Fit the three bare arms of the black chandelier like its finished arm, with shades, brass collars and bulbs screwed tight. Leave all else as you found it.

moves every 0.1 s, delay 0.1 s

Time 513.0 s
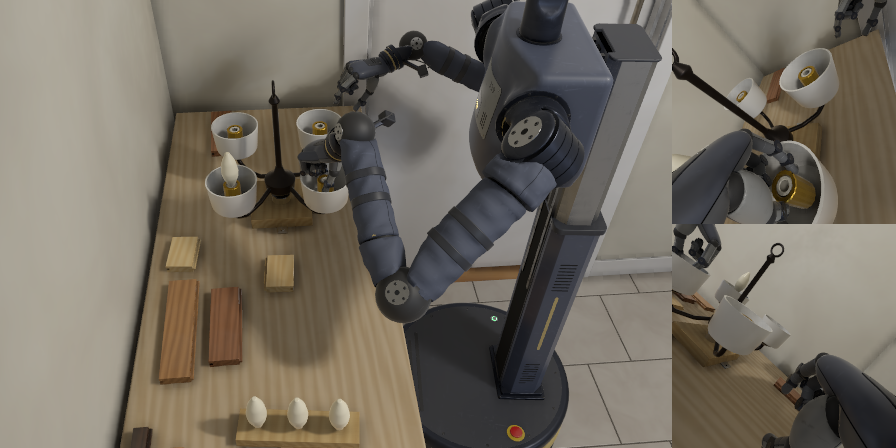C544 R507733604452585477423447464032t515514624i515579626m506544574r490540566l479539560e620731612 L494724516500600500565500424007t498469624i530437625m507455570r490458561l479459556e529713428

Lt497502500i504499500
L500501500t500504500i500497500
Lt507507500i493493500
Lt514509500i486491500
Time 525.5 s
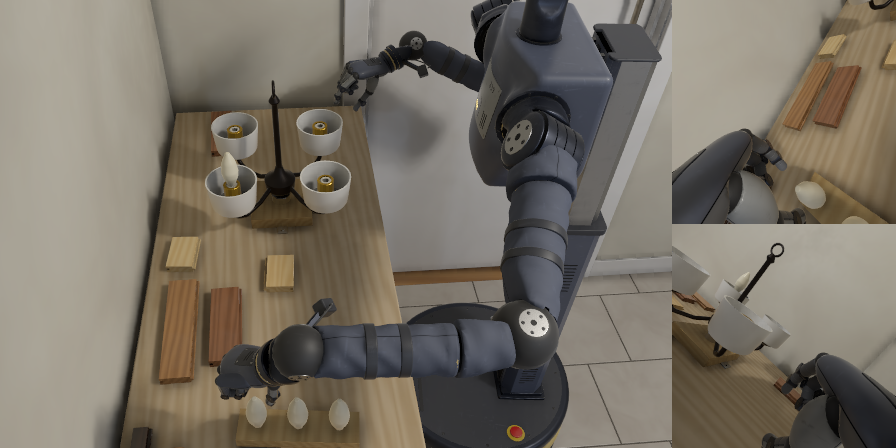C544 R507733604452585477423447464032t515514624i515579626m506544574r490540566l479539560e620731612 L467731393500600500588500452030t515484625i515422626m506456574r490460566l478461559e565685387

L499517501t500498500i500503500m500500501r499500500
L500519500t500494499i500506499m500500499
L500518500t500502500i500499500m500500501r500500501
L500516500
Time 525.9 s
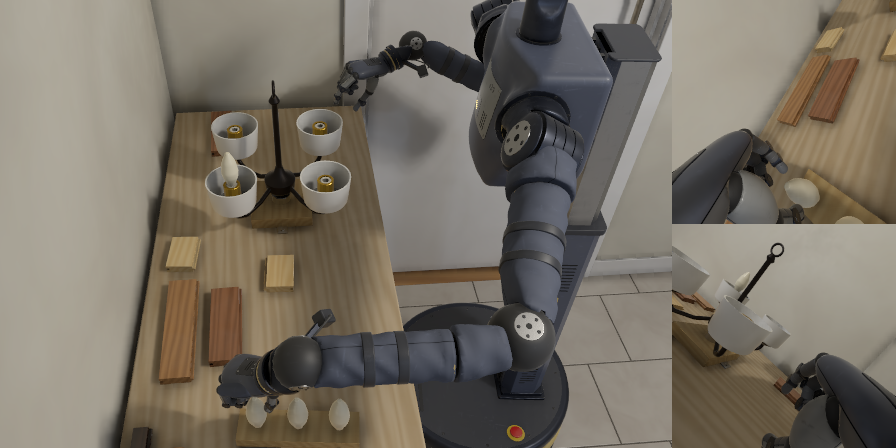C544 R507733604452585477423447464032t515514624i515579626m506544574r490540566l479539560e620731612 L467738393500600500588500452022t515479624i515428625m506456574r490460566l478461559e565688388

L499513501
L499509501
L500504500
hold
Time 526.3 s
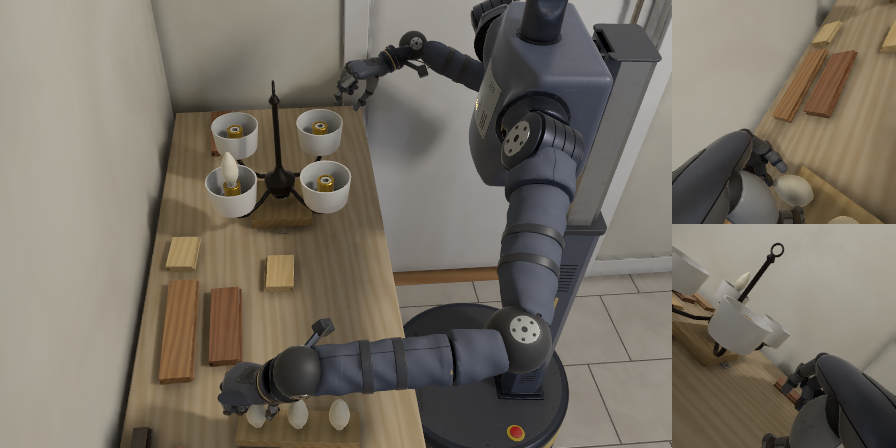C544 R507733604452585477423447464032t515514624i515579626m506544574r490540566l479539560e620731612 L467743393500600500588500452026t515482624i516425625m506456574r490460566l478461559e564690389

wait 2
Lt500496500i500503500
Lt500495500i500504500
Lt500495500i500504500
Lt500496500i499504500
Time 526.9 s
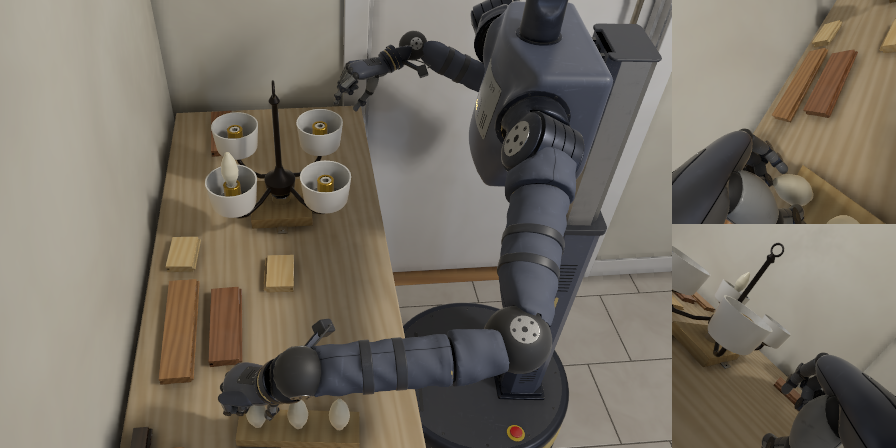C544 R507733604452585477423447464032t515514624i515579626m506544574r490540566l479539560e620731612 L467743393500600500588500452021t515478624i516428625m506456574r490460566l478461559e565690389

Lt500496500i499504500
Li500504500
Lt500496500i500505500
Lt500496500i500505500
Lt500496499i500505499m500500499r500500499
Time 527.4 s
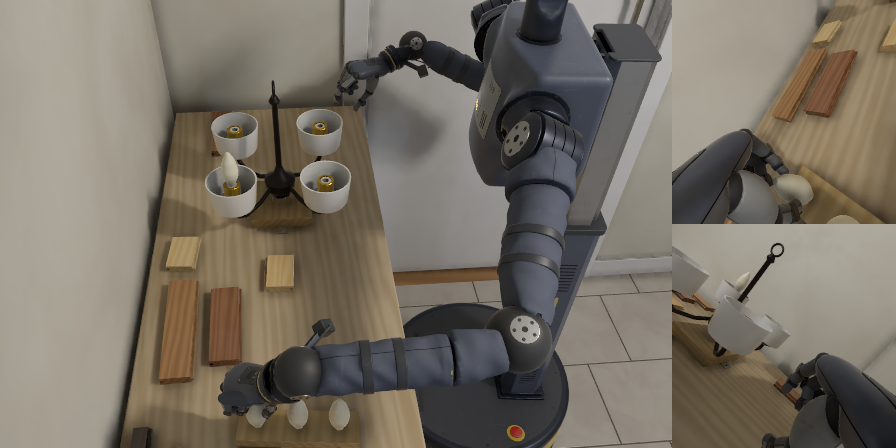C544 R507733604452585477423447464032t515514624i515579626m506544574r490540566l479539560e620731612 L467743393500600500588500452014t515474625i515433626m506456574r490460566l478461559e565689389

Lt500491497i501509497m500500497r500500497l501499498
Lt501486496i502514496
Li502513496m500500497r500500497l501499497
L500499500i502513496m500500497r500500497
L500492500m500500497r500500497l500500498
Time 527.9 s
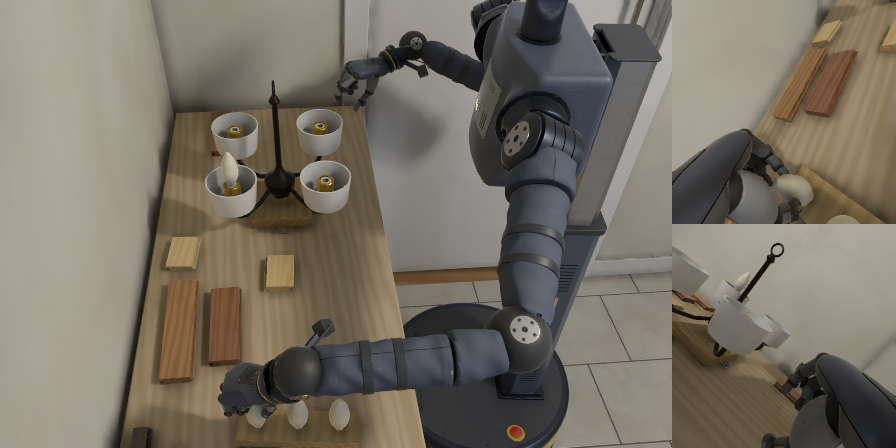C544 R507733604452585477423447464032t515514624i515579626m506544574r490540566l479539560e620731612 L467743393500600500588500452013t515473624i515434625m506456571r490460563l479460556e565689389

L500483501t501486497m500500497r500500497l500500498
L500473504
L500468511500501500500m500500497r500499497l500499498
L500478527500507500500
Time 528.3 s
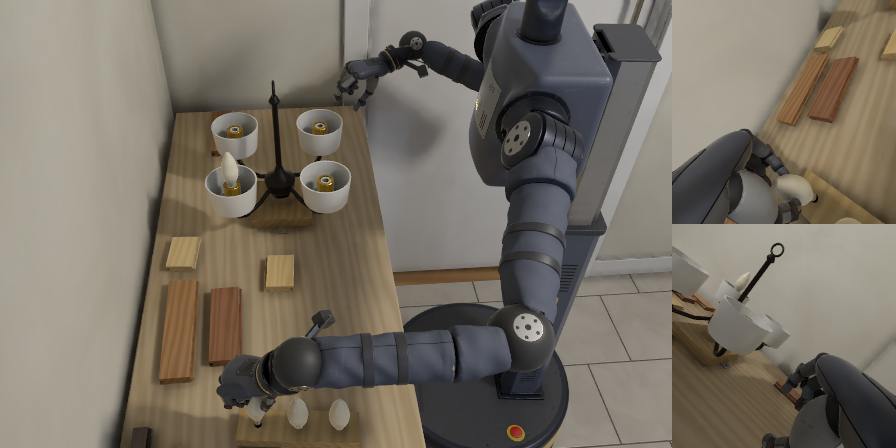C544 R507733604452585477423447464032t515514624i515579626m506544574r490540566l479539560e620731612 L467734394500600500588500452013t515473624i515434625m506456568r490460560l479460554e565686387

L498492543500513500500m500500497r500499498l500499498
L494497551500514499500
L490492551501512500500m500499498r500499498l500499498e479509510
L486485549501513500500
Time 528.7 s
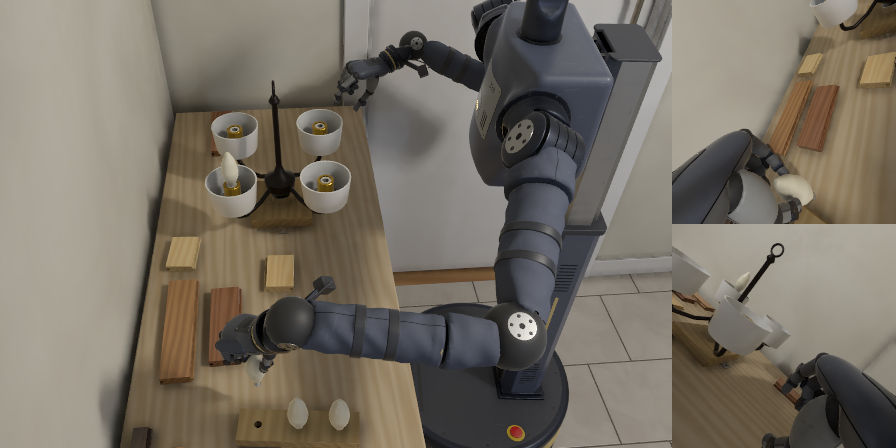C544 R507733604452585477423447464032t515514624i515579626m506544574r490540566l479539560e620731612 L465729413500600500578500437013t515473624i515434625m506456564r490459557l478459552e559689390

L483479545500514500500
L480474542500514500500t502486496m500499499r499498499
L478472540500513500500
L478471540500511500500
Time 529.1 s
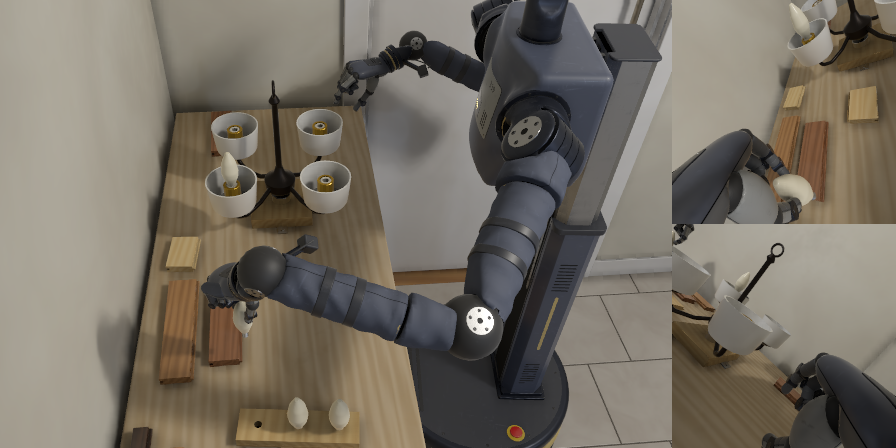C544 R507733604452585477423447464032t515514624i515579626m506544574r490540566l479539560e620731612 L457719432500600500564500423014t515473624i515434625m506455563r490457556l478458551e542691399

L478471540500511500500
L478470540501511500500
L478470540500511500500
L479472541500512501500
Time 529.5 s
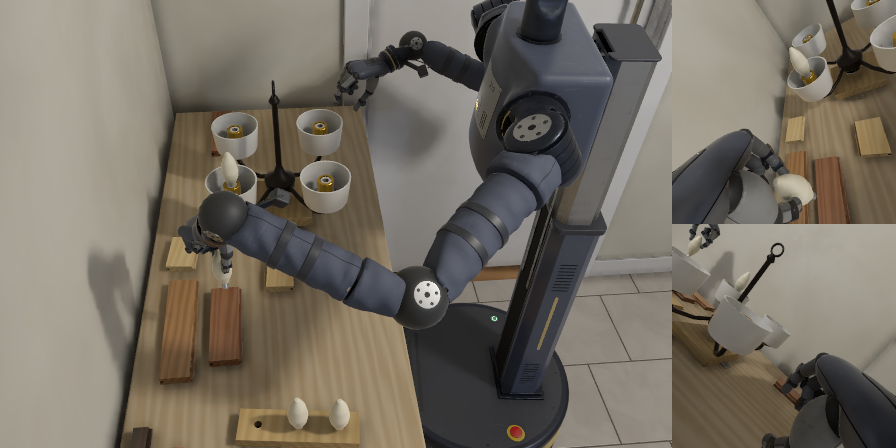C544 R507733604452585477423447464032t515514624i515579626m506544574r490540566l479539560e620731612 L447707450501600500549500413014t516473624i515434625m506454563r490457556l478458551e524686413

L480472542500512501500
L482473543500512500500
L484475545500513500500
L486477547500513501500
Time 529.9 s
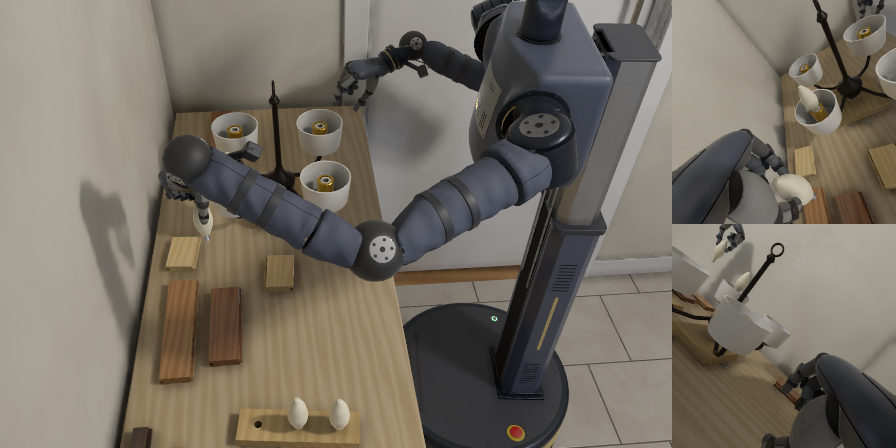C544 R507733604452585477423447464032t515514624i515579626m506544574r490540566l479539560e620731612 L438695469501600500532500405014t516473624i515434625m506454563r490457556l478458551e510676430

L488478548500511501500
L490480549500504500500
L493482550500496500500
L496485551500490501500e494489523
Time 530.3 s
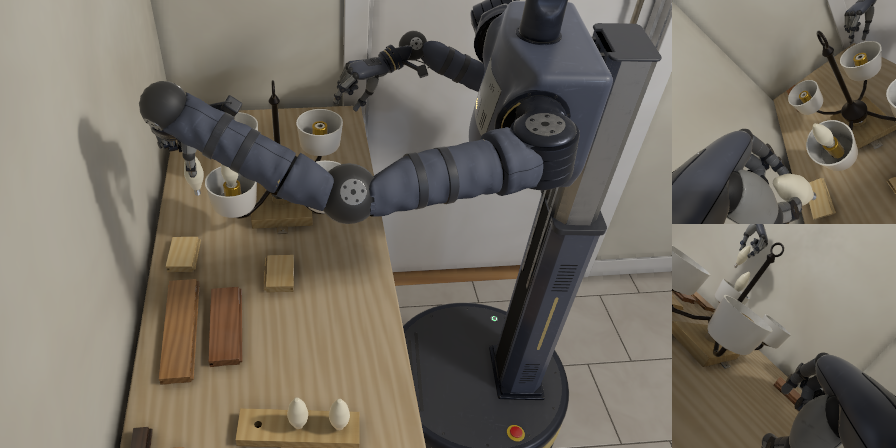C544 R506733604452585477423447464032t515514624i515579626m506544574r490540566l479539560e620731612 L433685490501600500522500402014t516473624i515434625m506454563r490457556l478458551e504666448

L499488552500487501500
L502490553500486501500
L505493553500486500500
L507495553500486500500
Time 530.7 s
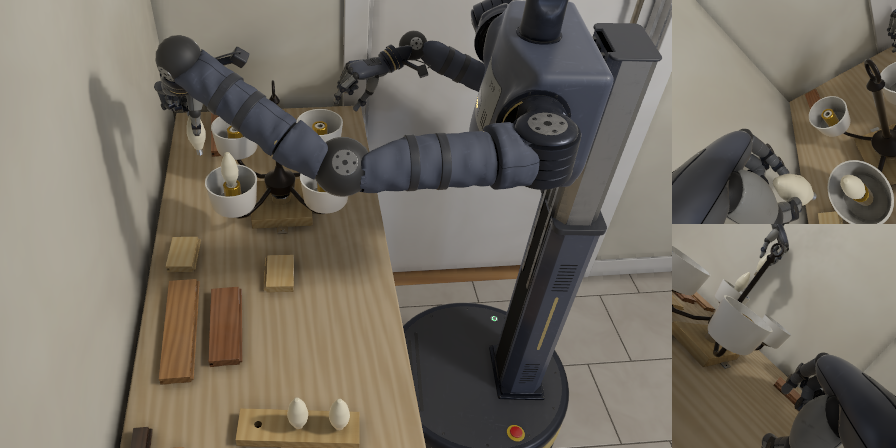C544 R507733604452585477423447464032t515514624i515579626m506544574r490540566l479539560e620731612 L432680513500600499540499408014t516473624i515434625m506454563r490457556l478458551e502664458

L509497553501486501500
L511498553501487501500
L511499552500486500500
L510502549500484500500e503490526
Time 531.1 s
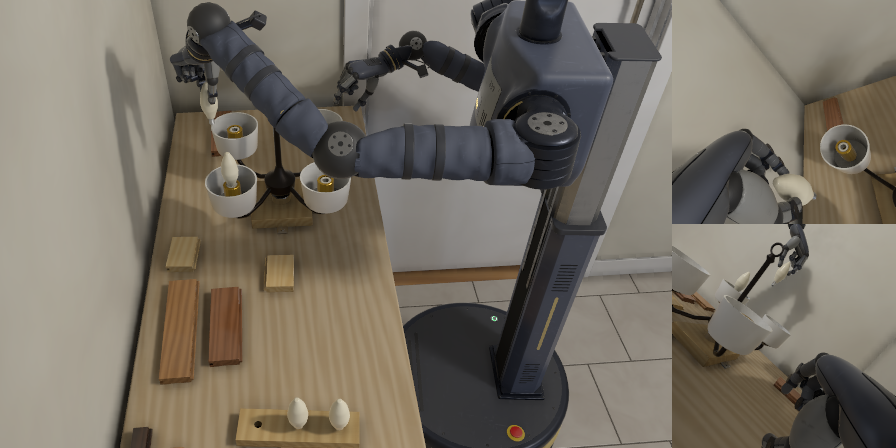C544 R507733604452585477423447464032t515514624i515579626m506544574r490540566l479539560e620731612 L436679537500600500558500419014t516473624i515434625m506454563r490457556l478458551e502664470

L509507544500484501500e502486520
L508518538500489501500e502489517
L506528532501495500500e502493514
L504534522t500486496e501499507
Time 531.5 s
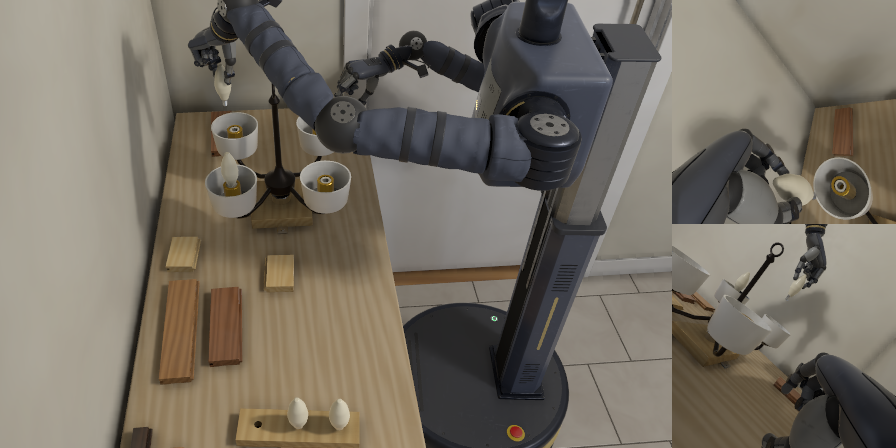C544 R507733604452585477423447464032t515514624i515579626m506544574r490540566l479539560e620731612 L440685556500600499572500431014t516473624i515434625m506454563r490457556l478458551e503659479

L502535511e499503501
L501529504500501500500e500504496
L500519500e500503496
L500509500e501501496
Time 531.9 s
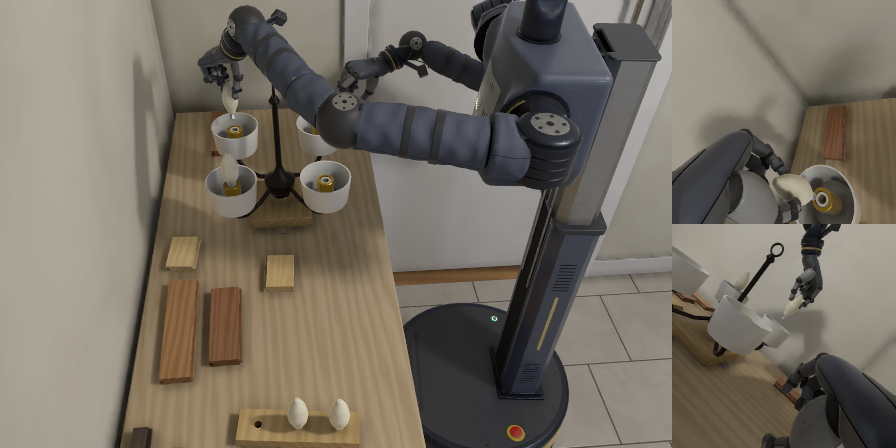C544 R506733604452585477423447464032t515514624i515579626m506544574r490540566l479539560e620731612 L440699561500600500572500431013t515473624i515434625m506454563r490457556l478458551e503660478

hold
L501500500
hold
L500500499
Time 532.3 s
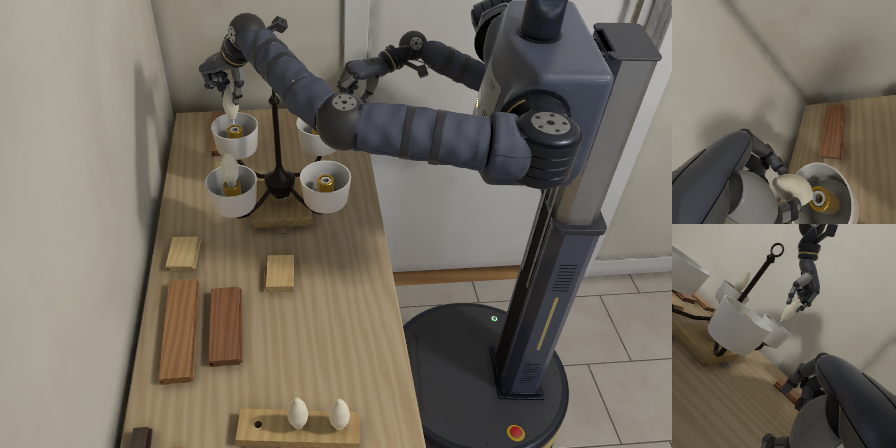C544 R507733604452585477423447464032t515514624i515579626m506544574r490540566l479539560e620730612 L441700561500600500572500431013t515473624i515434625m506454563r490457556l478458551e503660478

L500502499
L500504500
L500505500
L501505500
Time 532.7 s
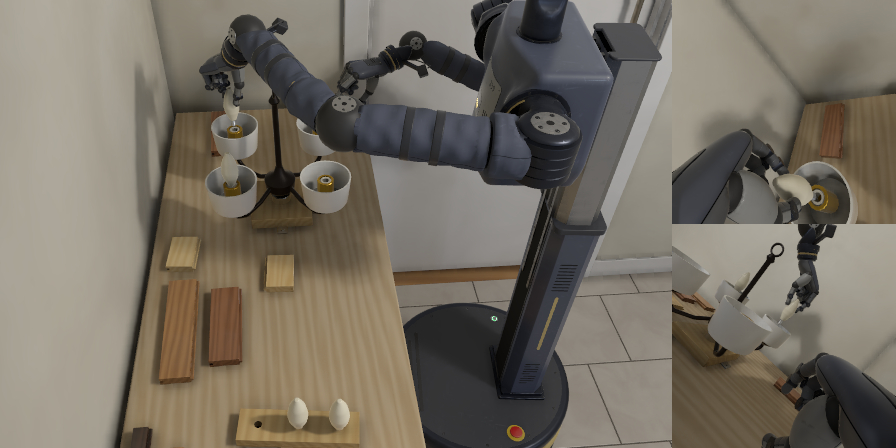C544 R507733604452585477423447464032t515514624i515579626m506544574r490540566l479539560e620730612 L441701561500600500572500431013t515473624i515434625m506454563r490457556l478458551e503661478

L501505500
L500506500
L500506500
L500505500
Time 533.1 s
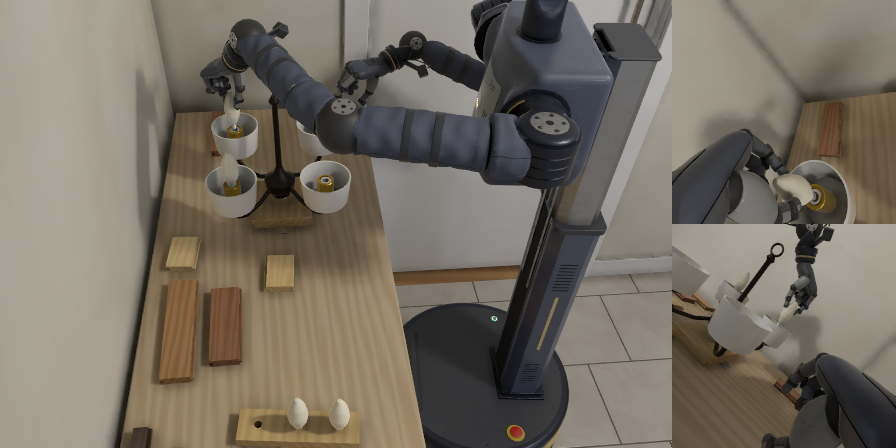C544 R507733604452585477423447464032t515514624i515579626m506544574r490540566l479539560e620730612 L441704561500600500572500431013t515473624i515434625m506454563r490457556l478458551e503662478

L500505500
L500505499
L500505499
L500505500
